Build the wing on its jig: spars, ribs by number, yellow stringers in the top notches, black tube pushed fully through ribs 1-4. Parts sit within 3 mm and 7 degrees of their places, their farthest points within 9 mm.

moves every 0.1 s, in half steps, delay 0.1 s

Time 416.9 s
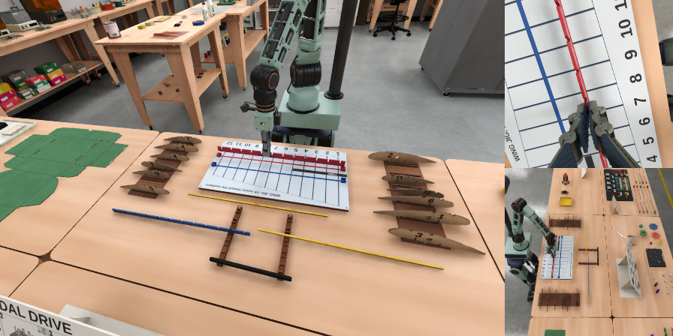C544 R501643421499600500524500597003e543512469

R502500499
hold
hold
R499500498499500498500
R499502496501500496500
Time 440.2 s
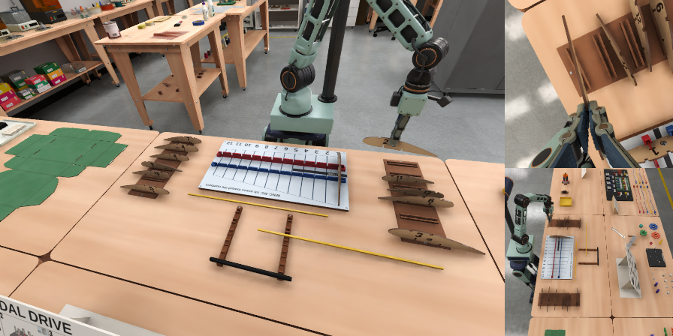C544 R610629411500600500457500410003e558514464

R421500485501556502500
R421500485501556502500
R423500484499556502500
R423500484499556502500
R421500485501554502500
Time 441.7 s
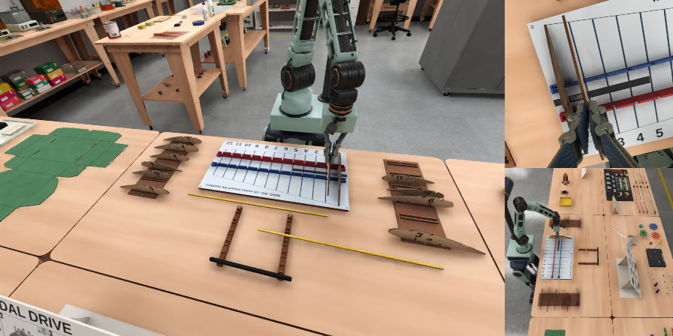C544 R555637401499600500403499523003e544511467

hold
hold
hold
R501508502
R501518502
R501528502
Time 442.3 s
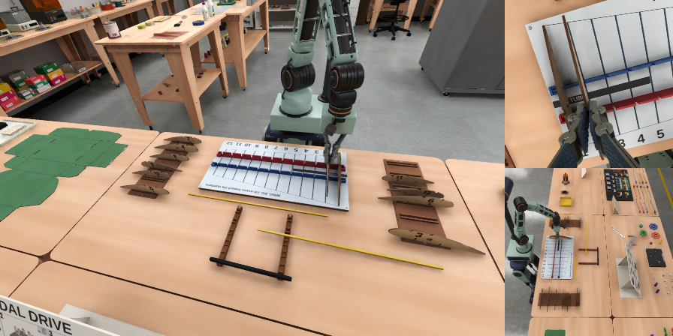C544 R555638401499600500403499523003e544511466

R500532500
R500528500
R500524500
R500520500
R501514502
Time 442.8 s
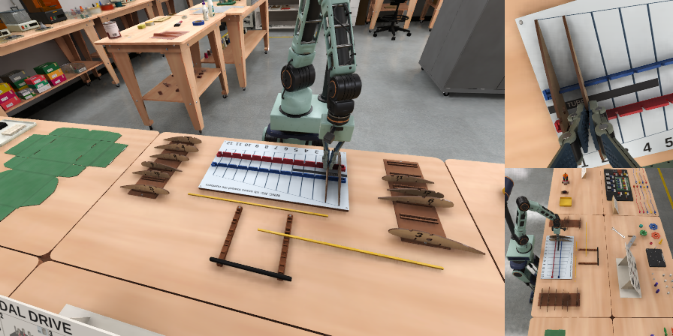C544 R555645401500600500403499523003e547513461

hold
R500514500501498502500
hold
hold
R500508500500500500500
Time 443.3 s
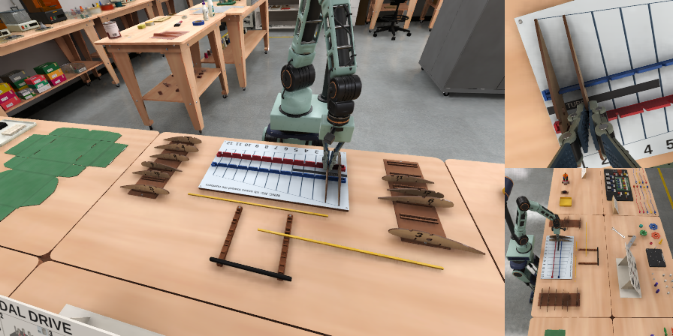C544 R555645401499600500403499523003e547513461

R500504500500500500513
R500502500
hold
hold
R500496500
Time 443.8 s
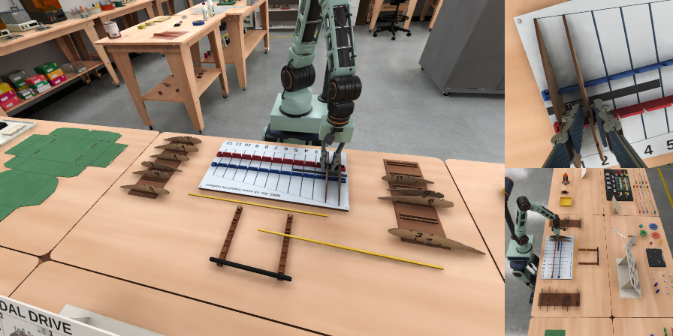C544 R555646401499600500403499523019e547513461

R500488500
R500476500
R500458500
R503450497500498500500
R511464487500492500500
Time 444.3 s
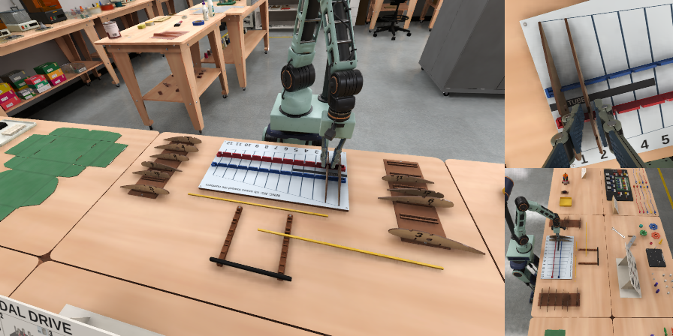C544 R555640401499600500403499523019e545512465

R521486471502482499500
R540498449502468499500
R554502433500456500500e540520443
R563502420500448500500
R566502417499446498500
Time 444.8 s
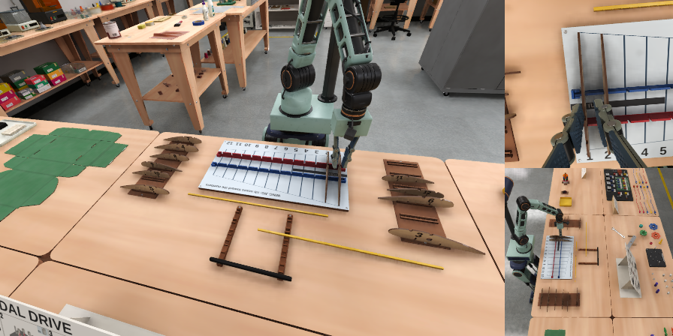C544 R563635391499600500400499500019e549514459

R566502415499446498500
R566500415498446499500
R567500415498444499500
R566502417499446498500
R566502415499446498500
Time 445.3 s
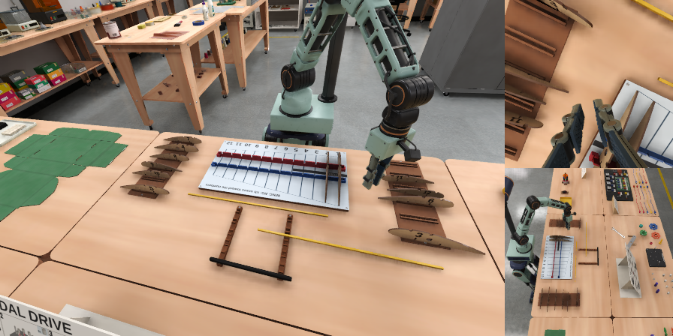C544 R581635368499600500413499451019e558524441

R567502413498446499500
R569500412497444497500
R566500415499446496500
R559500421499450498500
R552500433498458499500
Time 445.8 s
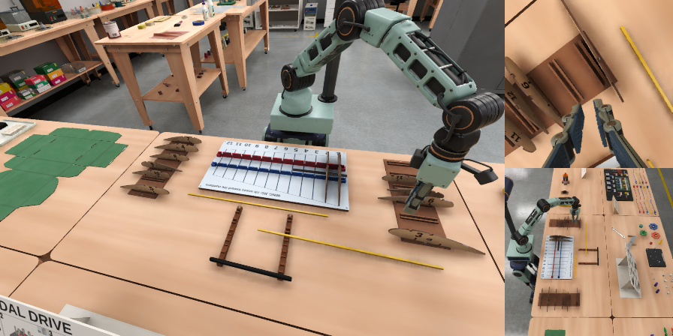C544 R599635345499600501449501414019e565542421

R535500455498472499500
R520498474498484499500
R509498487
R503498497498498499500
hold
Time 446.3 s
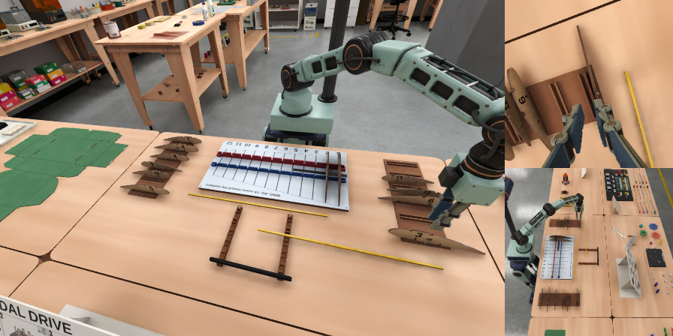C544 R607635334499600501470500405019e570558412

hold
R492510488500502500494
R489524476
R490544480
R495554491
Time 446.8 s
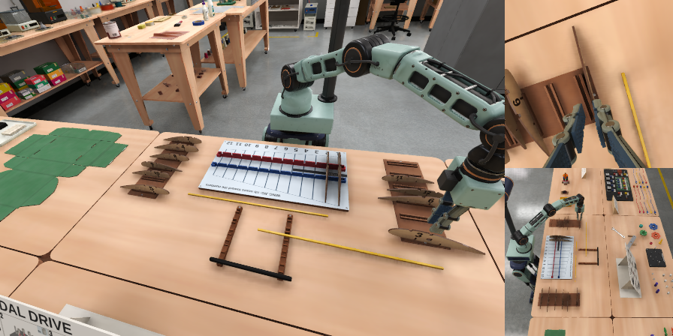C544 R606638332500600500470500405013e570560411

R498546499
R499530498498500501487
R500512500
R501504502500500500500
hold
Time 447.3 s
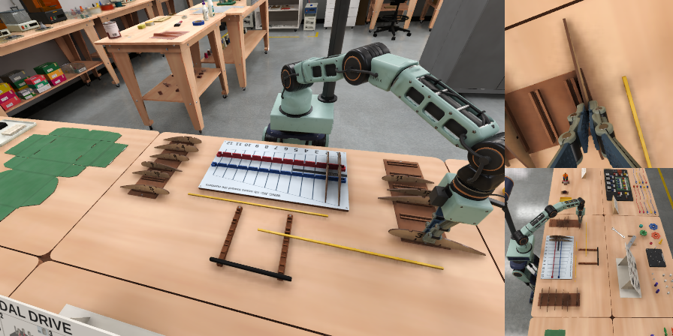C544 R606647330499600500470499405004e570563409

R499500498
R500488500
R497470503500502500500
R485442519500512500500
R469424538500522500500
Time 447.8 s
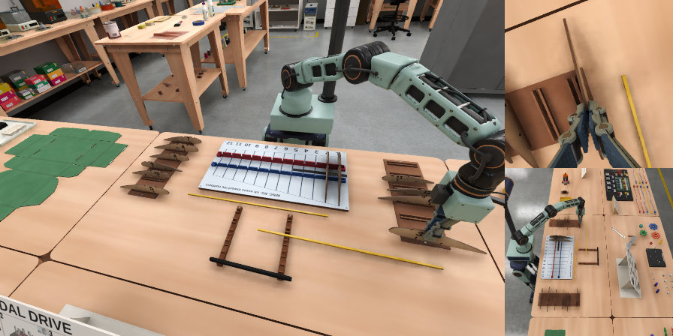C544 R605644331499600500470500405003e569562410

R449434562500536500500
R432462583501548502500e470388577
R423484594502556501500e471400583
R420494599502558501500
R418500600502558501500
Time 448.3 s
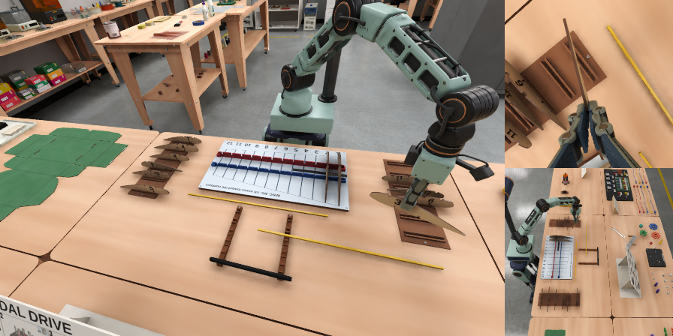C544 R591631348500600499438499422003e562535427

R416502600502558501500
R420502599502556501500
R419500597502556501500
R418500600502558501500
R417502598502558501500
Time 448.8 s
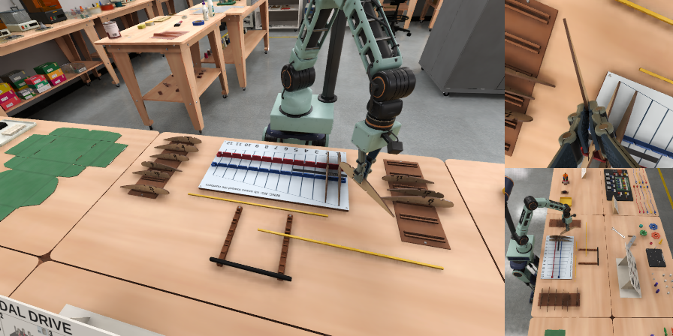C544 R569631375500600498406499465003e552518450

R419510597504558501500
R424516592504554501500
R438522574502544501500
R455524554501532502500
R475518530503518503500
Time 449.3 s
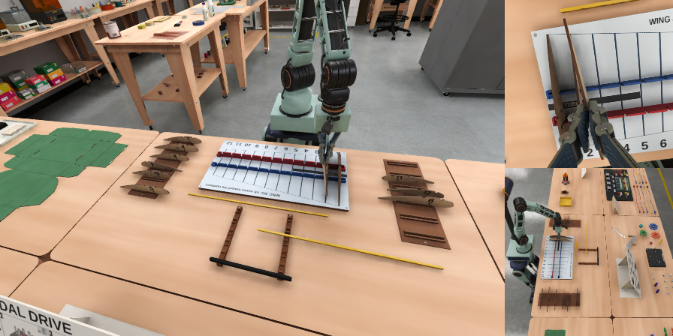C544 R548635399500600499401501515003e542511468

R491510511
R498506501
hold
hold
hold
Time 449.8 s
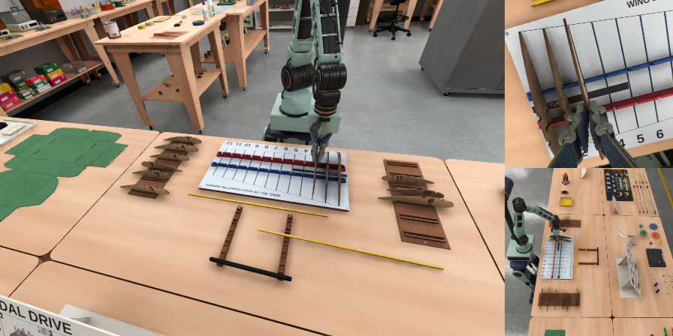C544 R545638403499600500403499523003e541511469

R502508499498500499500
R500518500
R501528502
R500532500
R500530500498500501500
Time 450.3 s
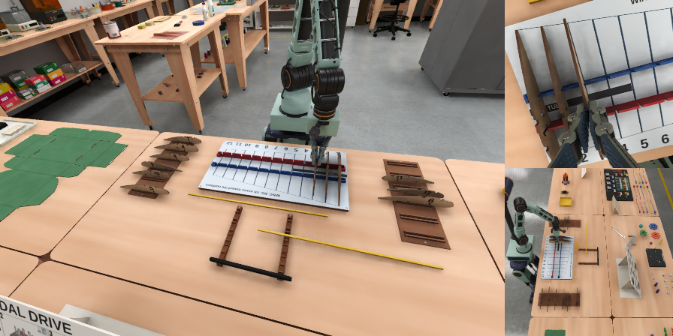C544 R545642403500600500403500523003e542511467

R500526500
R500520500
R500514500
hold
hold
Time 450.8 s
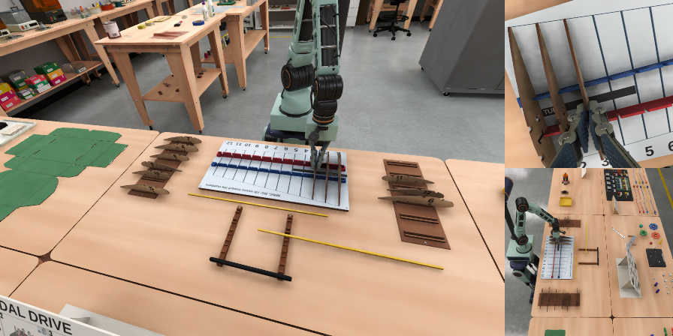C544 R545646403500600498403500523003e543512464

R500508500
R500502500502500499513
hold
hold
hold
R499498498
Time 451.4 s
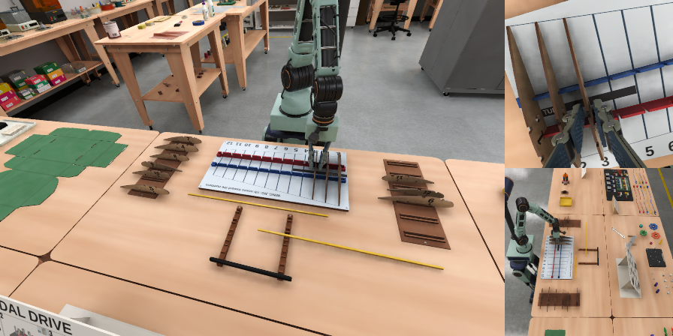C544 R545646403500600499403500523019e543512463

R499492498
R500482500
R500466500
R500454500
R501462502
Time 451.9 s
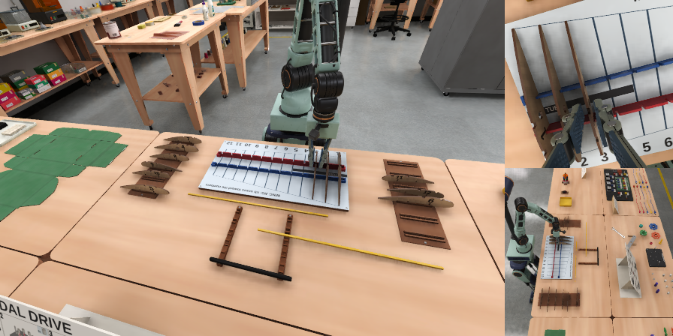C544 R545642403500600499403500523019e542511467

R500478500
R502490499
hold
R500500500
hold
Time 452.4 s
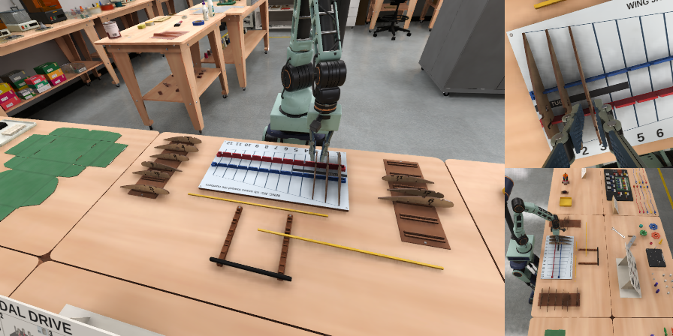C544 R545636403500600499403500523019e541510471

hold
B498495500
B495487500
B493479500
B492474500
B491473500
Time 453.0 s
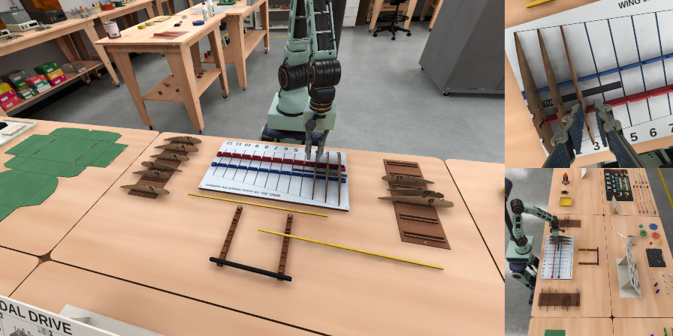C544 R541636406500600499403500523019e536510474

B492477500
B495485500
B498494500
hold
hold
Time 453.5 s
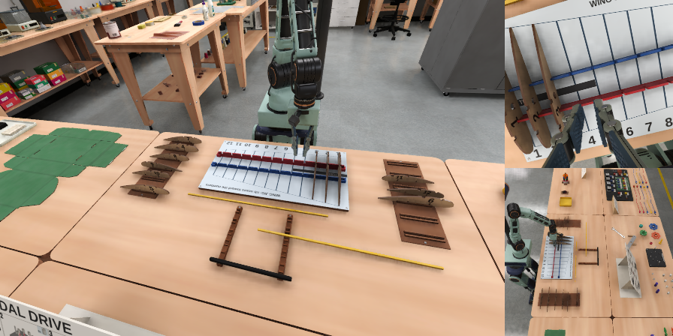C544 R532636412500600499403500523019e527510480

hold
hold
hold
R488500501500504500500
R472498504500510500500
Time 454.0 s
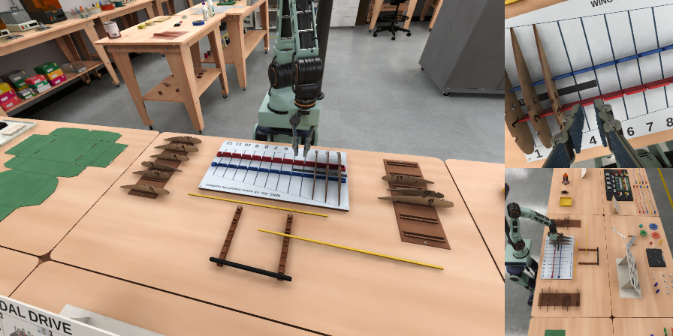C544 R532636412500600499403500523019e527510479

R438498507500522500500
R408498511500532500500
R383498514500540500500
R372498517500544500500
R369500520501546502500
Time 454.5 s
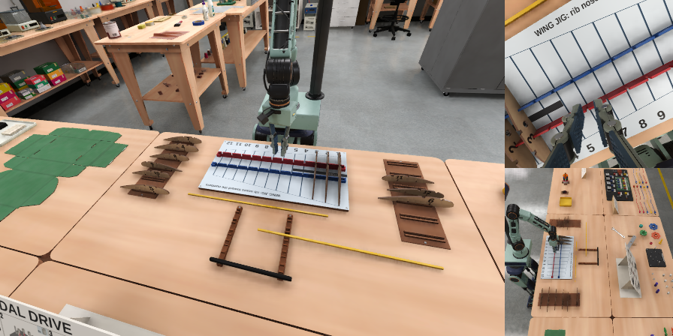C544 R509636415500600499413501549019e524510481

R367500523501546502500
R370500526501546502500
R367502529501548502500
R367500529501548502500
R367500531501546504500
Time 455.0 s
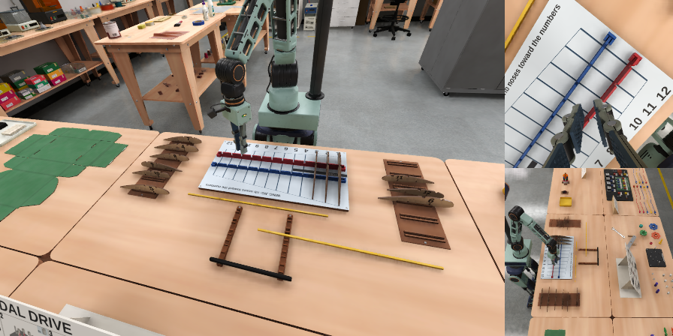C544 R474636422501600499442501581019e519511475

R370500534501546504500
R369502537501546502500
R370502539501546502500e452530441
R374500539501546502500e447534444
R377500543501546502500
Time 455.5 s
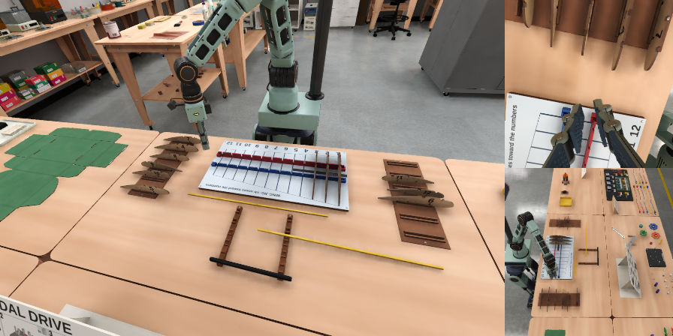C544 R439636432500600500482500598019e508517461

R378502545501546502500
R385502543501542502500
R399500539501536502500
R431500528499524502500
R463500517499514502500
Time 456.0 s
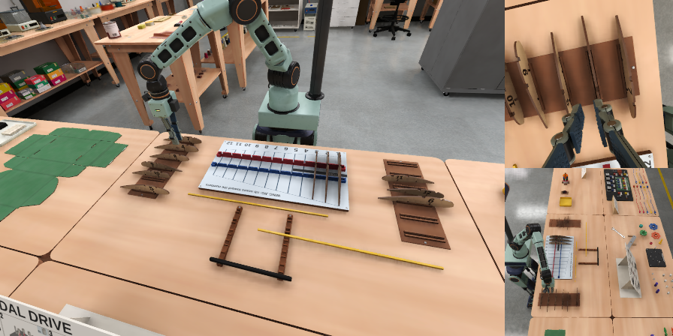C544 R409636443500600501520499598019e489528451

R485500506
hold
hold
hold
hold
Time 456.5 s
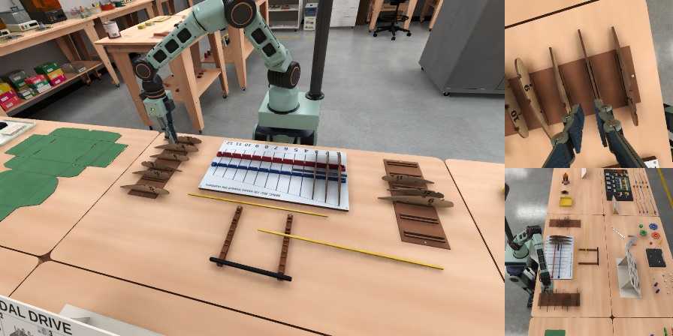C544 R406636445499600500524500597019e486530450

hold
R506508513500500500494
R511520524
R508540521
R503554510
R501548504
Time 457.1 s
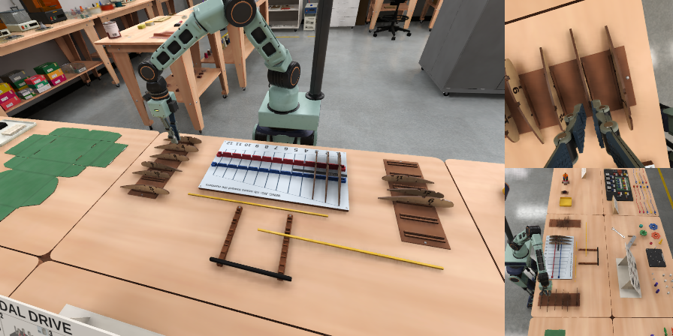C544 R407640448499600500523500597013e485530451

R501530502500500500487
R500514500
hold
hold
R500500500
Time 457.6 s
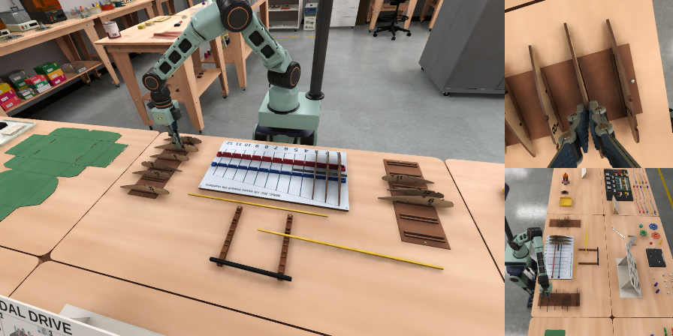C544 R407647448499600500523500597003e482533450

R502490499
R505474496
R519446486500492500500
R538430473500484500500
R569444456502474499500e570458514
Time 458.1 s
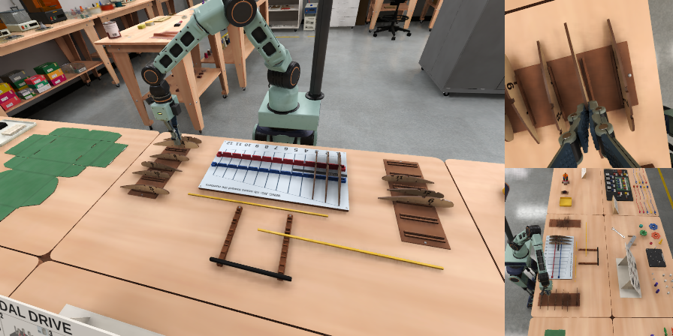C544 R410640446499600500520500598003e486530451

R594470444502466499500e574462512
R609488436502458499500
R612496440501458498500
R612500441499458498500
R613500443499458498500
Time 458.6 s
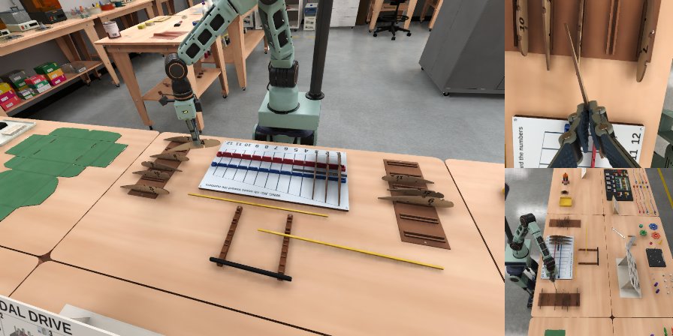C544 R436634431499600501485499599003e505519457

R618500448499458498500
R619500452499458498500
R619500456501458498500
R620500460501456498500
R621500464499458498500
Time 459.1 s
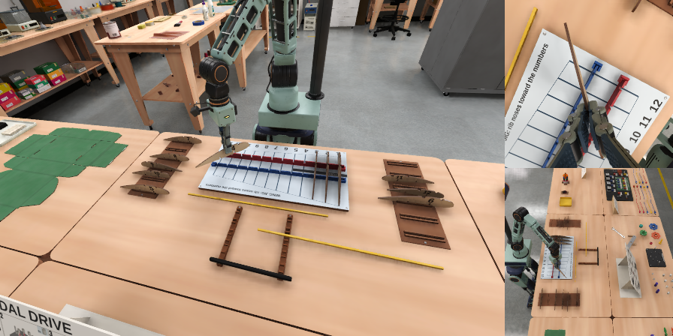C544 R468634418499600501448499585003e518513468

R622500468499458498500
R622500470499458498500
R625500473499458498500
R625500479501458498500
R628500481501458498500
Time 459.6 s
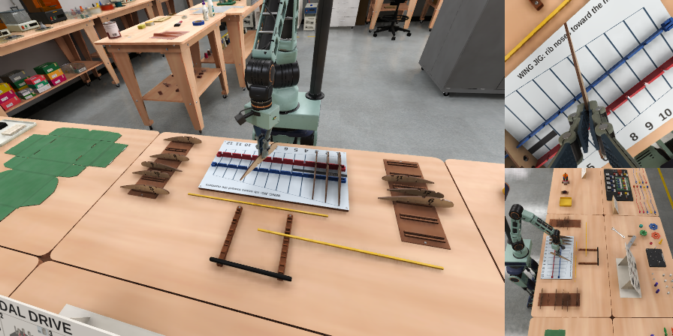C544 R502634409498600500419499558003e523511475

R624506484501458498500
R617510488499460498500
R596514494499468498500
R570516497499478498500
R539514497499488496500
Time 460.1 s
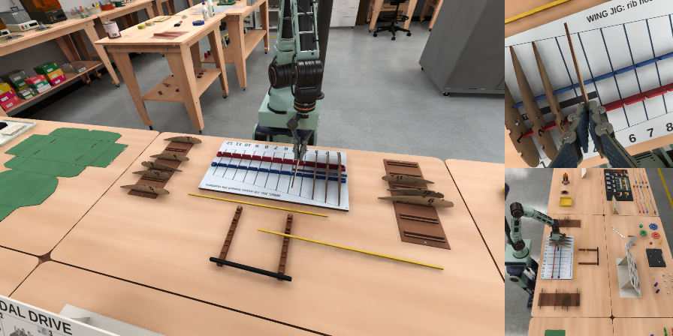C544 R532636406498600500404498526003e529511474

R514508498
R502504499
hold
hold
hold
R498508501
